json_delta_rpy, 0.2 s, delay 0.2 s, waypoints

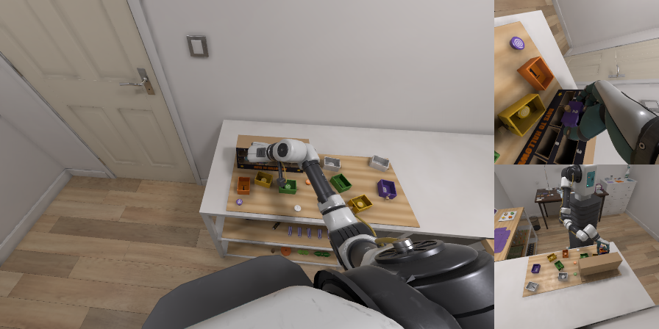R 544 -232 124, 52 -24 -82, 41 91 -1, 41, tips 15 8 124, 15 85 125, 6 43 73, -10 42 63, -22 40 56. Base. Camera 64 -28 745, 59 -19 -78, -31 -95 0

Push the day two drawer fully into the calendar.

{"arm": {"position": {"x": -38.7, "y": -9.6, "z": -7.8}, "rotation": {"roll": 0.1, "pitch": 0.1, "yaw": -0.6}, "thumb": {"thumb_x": 0.0, "thumb_y": -0.4, "thumb_z": 0.0}, "index": {"index_x": 0.1, "index_y": 0.6, "index_z": 0.0}, "middle": {"middle_x": 0.0, "middle_y": 0.1, "middle_z": 0.3}, "ring": {"ring_x": 0.3, "ring_y": -1.0, "ring_z": 2.8}, "little": {"little_x": 0.4, "little_y": 0.0, "little_z": 3.0}}, "base": {"forward": -0.2, "left": -0.6, "turn_left": 0.0}}
